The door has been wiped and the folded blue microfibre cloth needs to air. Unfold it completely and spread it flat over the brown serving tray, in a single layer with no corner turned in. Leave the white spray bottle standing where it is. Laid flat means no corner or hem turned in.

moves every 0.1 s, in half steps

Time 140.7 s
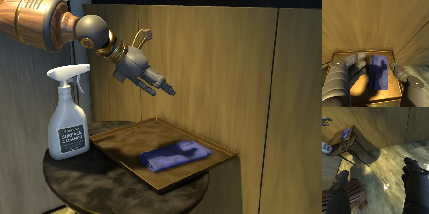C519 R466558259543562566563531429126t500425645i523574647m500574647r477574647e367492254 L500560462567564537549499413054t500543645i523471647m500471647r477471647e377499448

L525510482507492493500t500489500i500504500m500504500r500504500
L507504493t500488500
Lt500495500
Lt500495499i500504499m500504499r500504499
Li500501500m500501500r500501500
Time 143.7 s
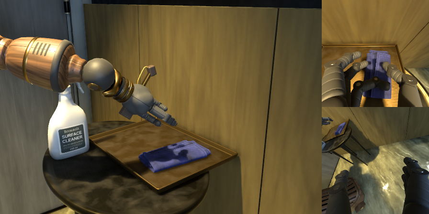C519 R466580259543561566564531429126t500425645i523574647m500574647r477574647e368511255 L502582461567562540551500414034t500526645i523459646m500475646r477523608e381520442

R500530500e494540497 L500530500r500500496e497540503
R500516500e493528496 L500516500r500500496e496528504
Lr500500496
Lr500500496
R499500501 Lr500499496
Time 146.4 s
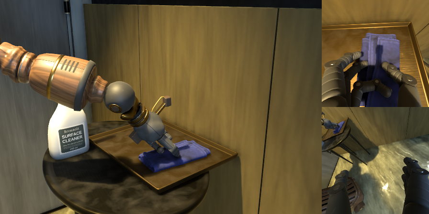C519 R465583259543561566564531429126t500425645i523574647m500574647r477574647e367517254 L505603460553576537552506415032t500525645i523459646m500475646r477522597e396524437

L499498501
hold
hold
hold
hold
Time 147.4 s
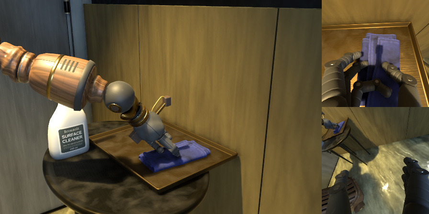C519 R465583259543561566564531429126t500425645i523574647m500574647r477574647e367517254 L505603460553576537552506415032t500525645i523459646m500475646r477522597e395524437

Lt500483496m500513496
Lt500482496m500513496
Lt500482494m500513496
Lt500484495m500512495
Lt500487495m500512495
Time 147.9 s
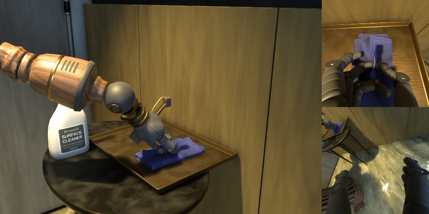C519 R466583259543561566564531429126t500425645i523574647m500574647r477574647e367517254 L505604460553576537552506415003t500507642i523459646m500486644r477522597e396524437

hold
Lm500512495
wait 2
L499480501
L499454501
L500428503
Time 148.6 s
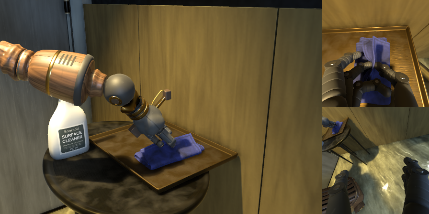C519 R466583259543562566563531429126t500425645i523574647m500574647r477574647e367517254 L504599461553576538552507415003t500506642i523459646m500486644r477522597e393524439

L500410500
L499402504500502500500
L498404509500504500500
L495406517500508500500
L493406523500512500500
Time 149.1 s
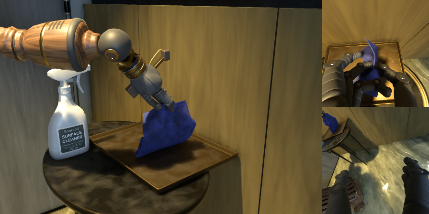C519 R466583259543561566564531429126t500425645i523574647m500574647r477574647e367517254 L504573462554576536549506413003t500506642i523459646m500486644r477522597e387522450

L487408532500514500500
L486412539500516500500
L484422545500520500500
L481432550500524500500
L480446552500524503500
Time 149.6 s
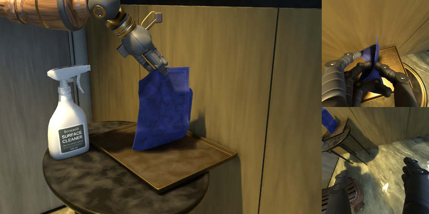C519 R466583259543561566564531429126t500425645i523574647m500574647r477574647e367517254 L500550473559576526533507406003t500506642i523459646m500486644r477522597e382504478

L481460550500522503500
L481468550500520503500
L478472556506518508500
L475476569512516516500
L475484572516510518500
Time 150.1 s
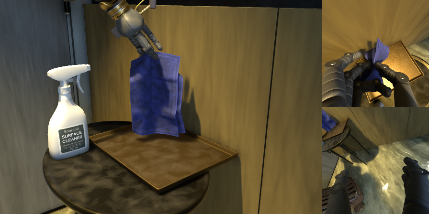C519 R466583259543561566564531429126t500425645i523574647m500574647r477574647e367517254 L493541491556580520513515402003t500506642i523459646m500486644r477522597e381470500

L479494559516502515500
L483500539513496509500
L492500517
hold
hold
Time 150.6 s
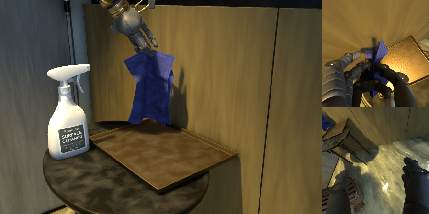C519 R466583259543561566564531429126t500425645i523574647m500574647r477574647e367517254 L490541498552582526513523404003t500506642i523459646m500485644r477522597e384460503

hold
hold
hold
hold
hold
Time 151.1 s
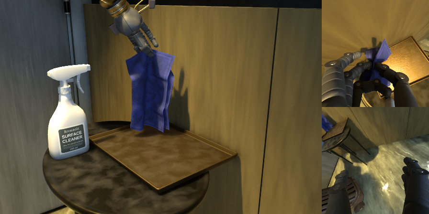C519 R466583259543562566564531429126t500425645i523574647m500574647r477574647e367517254 L490541498552582526513523404003t500506642i523459646m500485644r477522597e384461503

hold
hold
hold
hold
hold
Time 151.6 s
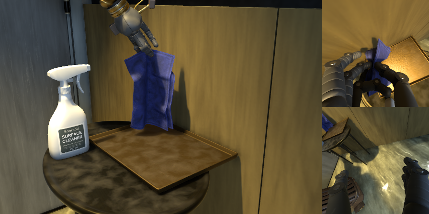C519 R466583259543562566564531429126t500425645i523574647m500574647r477574647e367517254 L490541498552582526513523404003t500506642i523459646m500485644r477522597e384461503

hold
hold
L499506483497502497500
L499512466494506495500
L499518453494510492500
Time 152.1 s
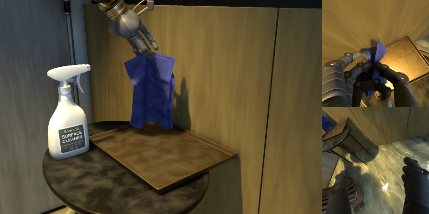C519 R466583259543562566563531429126t500425645i523574647m500574647r477574647e367517254 L490543493554581523511520403003t500506642i523459646m500485644r477522597e382463502

L499524448491512489500
L499526445490512488500
L498530446490512488500
L499534450490510491500
L501536452490506493500
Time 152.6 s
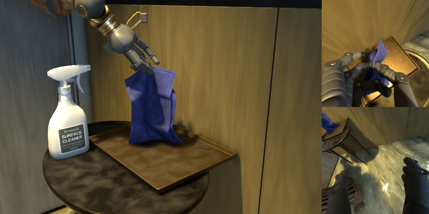C519 R466583259543562566564531429126t500425645i523574647m500574647r477574647e367517254 L490552478564576509502510401003t500506642i523459646m500485644r477522597e376478498

L500534459491502498500
L500528467
L499516483497500500500
L500504494
hold
